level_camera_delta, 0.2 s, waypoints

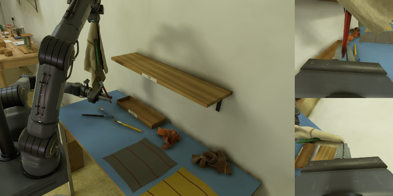R -237 173 1131, -2 47 88, -1 -88 47, 2. L -196 649 1160, 95 7 -31, -32 29 -90, 15. Base. Camera 784, 3 48 88, 100 -6 0

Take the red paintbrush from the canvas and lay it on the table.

R498493499500500500498 L500504500500500500485 B500500500
